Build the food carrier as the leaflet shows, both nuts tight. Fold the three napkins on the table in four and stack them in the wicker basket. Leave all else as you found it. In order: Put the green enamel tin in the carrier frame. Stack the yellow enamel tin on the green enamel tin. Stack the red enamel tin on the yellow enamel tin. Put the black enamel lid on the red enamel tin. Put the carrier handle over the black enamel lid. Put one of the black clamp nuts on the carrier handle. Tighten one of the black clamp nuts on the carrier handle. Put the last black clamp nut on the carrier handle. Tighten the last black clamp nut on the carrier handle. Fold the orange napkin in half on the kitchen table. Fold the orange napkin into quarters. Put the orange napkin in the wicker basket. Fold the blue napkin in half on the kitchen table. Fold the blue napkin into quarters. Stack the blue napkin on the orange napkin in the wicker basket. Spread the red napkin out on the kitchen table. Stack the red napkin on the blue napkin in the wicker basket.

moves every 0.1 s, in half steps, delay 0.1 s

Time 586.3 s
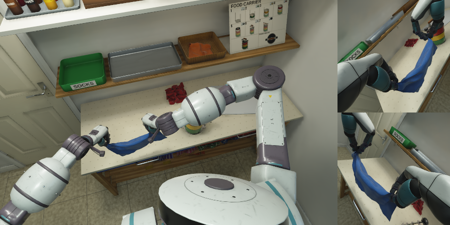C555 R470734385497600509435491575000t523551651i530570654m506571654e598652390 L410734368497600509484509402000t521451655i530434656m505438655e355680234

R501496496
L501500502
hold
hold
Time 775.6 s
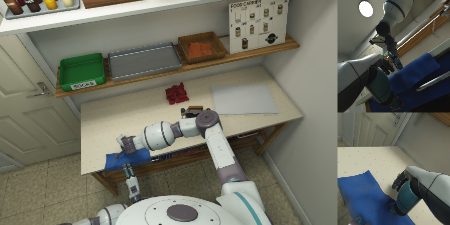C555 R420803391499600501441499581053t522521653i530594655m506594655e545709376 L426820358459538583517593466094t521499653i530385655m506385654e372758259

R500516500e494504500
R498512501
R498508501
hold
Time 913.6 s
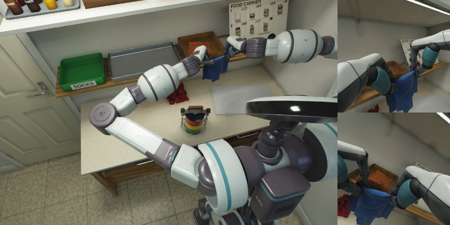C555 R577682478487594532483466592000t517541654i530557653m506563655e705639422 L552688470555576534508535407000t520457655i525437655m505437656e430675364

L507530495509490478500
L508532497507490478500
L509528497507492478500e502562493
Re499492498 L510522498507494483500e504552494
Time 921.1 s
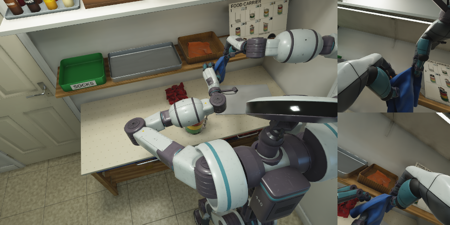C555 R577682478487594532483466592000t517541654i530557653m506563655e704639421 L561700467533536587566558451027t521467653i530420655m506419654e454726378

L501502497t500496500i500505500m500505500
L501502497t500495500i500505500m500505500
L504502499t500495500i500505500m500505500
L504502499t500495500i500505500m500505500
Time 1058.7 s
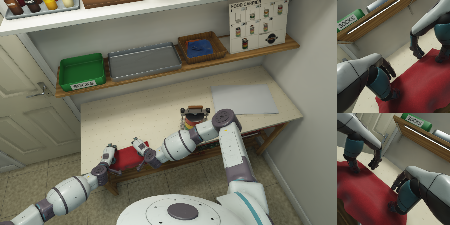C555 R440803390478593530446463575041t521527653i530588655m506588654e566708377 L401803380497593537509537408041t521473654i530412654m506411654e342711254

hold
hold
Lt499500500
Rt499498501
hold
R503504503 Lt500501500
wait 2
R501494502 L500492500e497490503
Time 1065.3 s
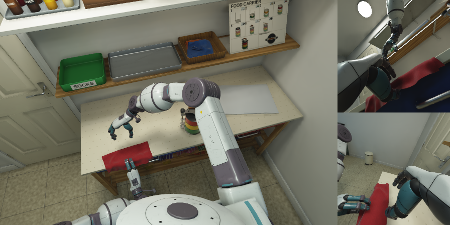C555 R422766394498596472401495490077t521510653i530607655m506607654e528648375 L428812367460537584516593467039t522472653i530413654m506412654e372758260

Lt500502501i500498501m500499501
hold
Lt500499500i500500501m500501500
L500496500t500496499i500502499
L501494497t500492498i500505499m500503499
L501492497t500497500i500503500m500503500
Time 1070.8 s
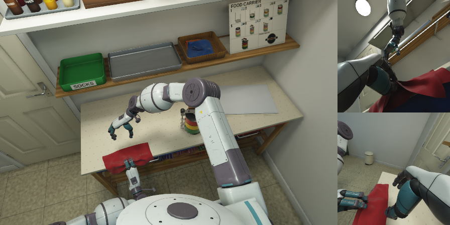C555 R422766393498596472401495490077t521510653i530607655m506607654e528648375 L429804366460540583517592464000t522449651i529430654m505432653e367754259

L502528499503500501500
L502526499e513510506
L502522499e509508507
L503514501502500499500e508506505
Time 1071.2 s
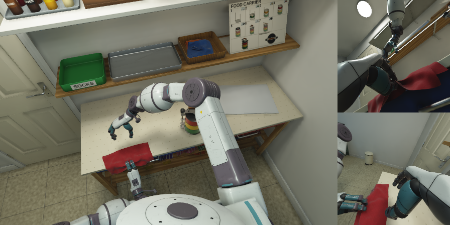C555 R422766393498596472401495490077t521510653i530607655m506607654e528648375 L430809366460538583517593466000t522449651i529430654m505432653e370757260

L500508500t501486495i500512496m501504499
L499498498t500498500i501504499m501499501
L499496498t499507501i501497500m500495501
L498494501t499507501m500496501
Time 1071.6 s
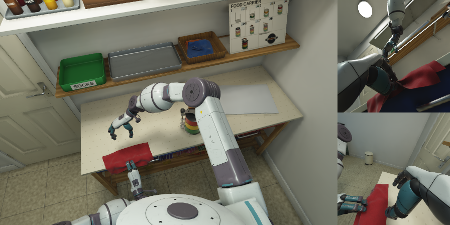C555 R422766394498596472401495490077t521510653i530607655m506607654e528648375 L430810365460537584517593467000t522450652i529430654m506431654e371758260

L499496503t499511502i500493501m500493501
L499502503t500505501i500497501m500498501
Lt500505500i500496500m500496500
L499504503t501500500i500499500m500500499
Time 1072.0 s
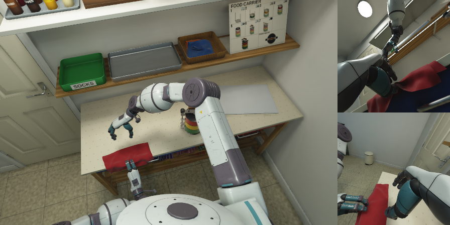C555 R422766393498596472401495490077t521510653i530607655m506607654e528648375 L430810366460538584517593466014t521459654i530425655m506425655e371758260

L499506503t500504500i500496500m500496500
L499508503t500501500i500499500m500499500
L499506503t500504500i500496500m500495500
L499506503t500501500i500499500m500499500
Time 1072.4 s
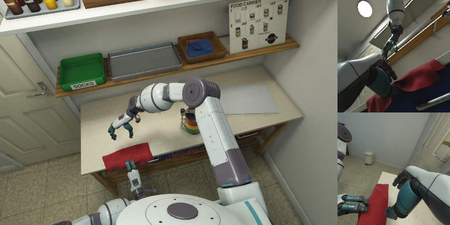C555 R422766393498596472401495490077t521510653i530607655m506607654e528648375 L429811366460537584517593467019t521462653i530423655m506422654e371758260

L499506503t500504500i500496500m500496500
L501506502t500501500i500499500m500499500
L501506502t500504500i500496500m500496500
L498506501t500501500i500499500m500499500
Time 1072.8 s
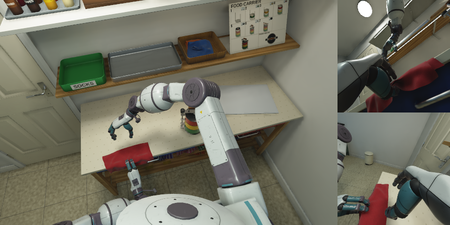C555 R422766393498596472401495490077t521510653i530607655m506607654e528648375 L429812367460537584517593467025t521465653i530420655m506419654e372759261

L498506501t500504500i500496500m500496500
L499506503t500501500i500499500m500499500
L501506502t500504500i500496500m500496500
L499506503t501501500i500499500m500499500
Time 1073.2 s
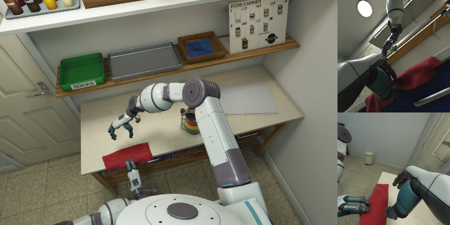C555 R422766393498596472401495490077t521510653i530607655m506607654e528648375 L429814367460537584517593467031t521467653i530417655m506416654e372759261

L499506503t501505500i500496500m500496500
L499506503t500501500i500499500m500499500
L499506504t500504500i500496500m500496500
L499506504t500501500i500499500m500499500
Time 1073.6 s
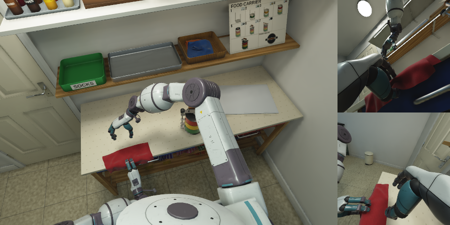C555 R422766393498596472401495490077t521510653i530607655m506607654e528648375 L429815368460537584517593467037t521471653i530414655m506413654e373760261

L498506505t500504500i500496500m500496500
L498506505t500501500i500499500m500499500
L498506507t500504500i500496500m500496500
L497506510t500501500i500499500m500499500
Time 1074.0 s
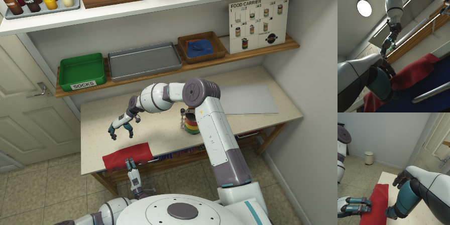C555 R422766393498596472401495490077t521510653i530607655m506607654e528648375 L428816369460537584517593467043t521473653i530410655m506410654e374760261

L495506515t500505500i500495500m500496500
L494506519t500507500i500492500m500493500e501496515
R499500503 L495504515498500501500t500510500i499488500m500489500
Lt500511500i500489500m500485500
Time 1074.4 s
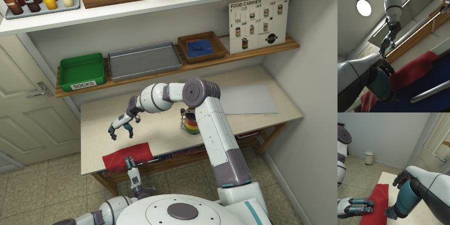C555 R422766393498596472401495490077t521510653i530607655m506607654e528648375 L428817371460537584517593467052t521477653i530405655m506405655e374760263

R500500500 Lt500512500i500491500
Lm500495500
hold
hold
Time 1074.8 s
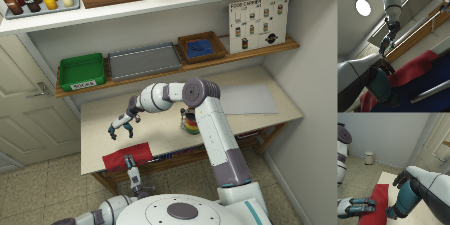C555 R422766394498596472401495490077t521510653i530607655m506607654e528649375 L427817372460538583517593466079t521491653i530392655m506391655e374760264

hold
hold
hold
L498498507t500499500i500501500m500501500
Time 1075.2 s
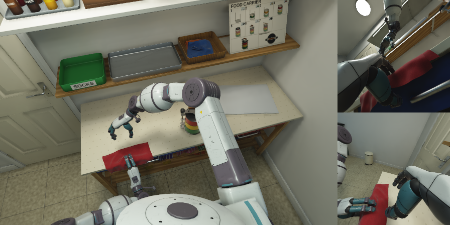C555 R422766394498596472401495490077t521510653i530607655m506607654e528649375 L427817372460538583517593466080t521492653i530392655m506392655e374760264

L497496514t501495500i500502500
L498492511t500498500i500501500m500501500
L501488504t500495500i500503500m500504500
L501486497t500496500i500504500m500505500
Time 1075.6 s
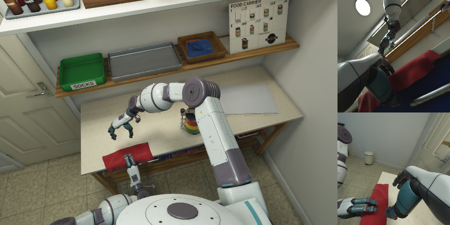C555 R422766394498596472401495490077t521510653i530607655m506607654e528648375 L427816374460538583517593466076t521489653i530393655m506393655e374759264

L501486497i500504500m500505500
L501488497t500496500i500505500m500505500
L501490497t500496500i500505500m500505500
L501494496i500505500m500505500
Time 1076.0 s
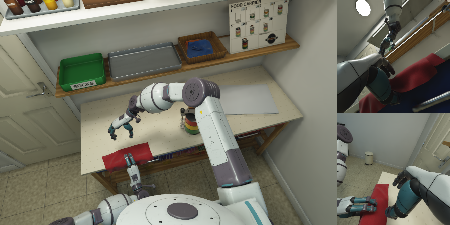C555 R422766394498596472401495490077t521510653i530607655m506607654e528649375 L427813374460538583517593466065t521485653i530399655m506399655e373759264

L501496496t500497500i500505500m500505500
L504498492t500497500i500505500m500505500
L504500488t500496500i500505500m500504500
L505502483t500496500i500503500
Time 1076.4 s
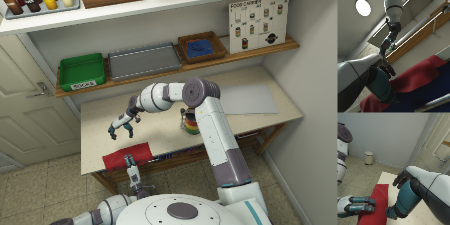C555 R422766394498596472401495490077t521510653i530607655m506607654e528649375 L428812372460538583517593466056t521481653i530405655m506405655e372758263

L505500483i500503500m500502500
L505500485t501490499i500508499m500505499
L503498486t500498500i500503500m500503500
L503496486t500497500i500503500m500504500e496496499
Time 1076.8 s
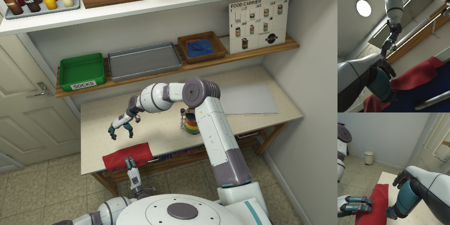C555 R422766394498596472401495490077t521510653i530607655m506607654e528649375 L429812369460538583517593466044t522474653i530411654m506409654e372759261

L502492489t500499500i500501500m500501500
L502490495t500489498i500507498m500503499
L501492497t500498500i500503500m500502500
Li500499500m500500501
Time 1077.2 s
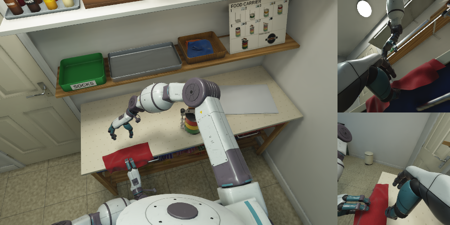C555 R422766394498596472401495490077t521510653i530607655m506607654e528649375 L429811367460538583517593466039t522472653i530414654m506412654e371758261

L499498498t500494499i500503500m500503500
Lt500501500i500500501m500501500
L500500500t500498500i500501500m500502499
Lt499503501i500498500m500501500
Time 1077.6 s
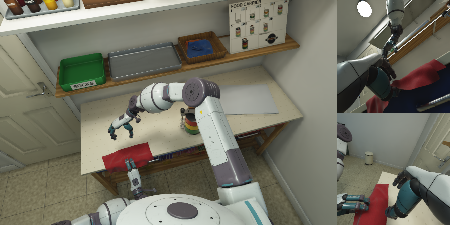C555 R422766394498596472401495490077t521510653i530607655m506607654e528649375 L429810367460538583517593466032t522467652i530416654m506414654e371758261

Li500499500
hold
hold
hold
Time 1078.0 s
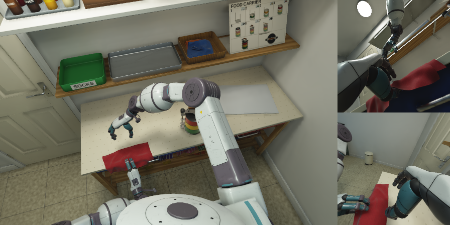C555 R422766394498596472401495490077t521510653i530607655m506607654e528649375 L429810367460538583516593466034t521470653i530415655m506415654e371758261

Lm500499500
hold
Lt500499500i500501500m500501500
L500498500m500500501
L500496500t501494499i500504499m500502500
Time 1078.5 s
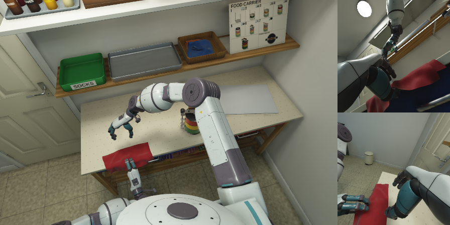C555 R422766394498596472401495490077t521510653i530607655m506607654e528649375 L429810367460538583516593466034t521469653i530415655m506415654e371758261

L502496499t500498500i500502500
L502496499t500496500i500504500m500505499
Lt500495499i500503499m500503499
Lt500501500i501500500m500500501
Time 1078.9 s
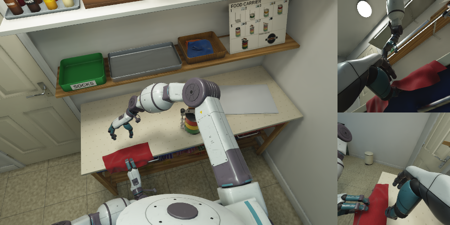C555 R422766394498596472401495490077t521510653i530607655m506607654e528649375 L430810367460538583516593466027t522466653i530418654m506418654e371758261

Lt500499500i500502500m500502500
L499498498t500499501i500502501m500504501
Lm500505500
Lt500498500i500501500m500501500
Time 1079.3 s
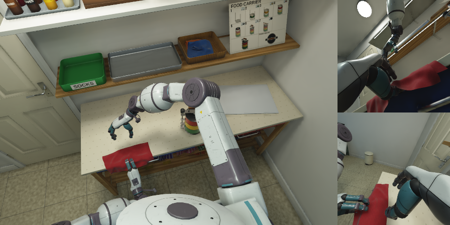C555 R422766394498596472401495490077t521510653i530607655m506607654e528649375 L429809367460538583516593466024t522464653i530420654m506420654e371757260

Lt499500500m500501500
Lt500497500i500503500m500503500
Lt500496499i500503499m500502499
Lt500499500i500500501m500501500
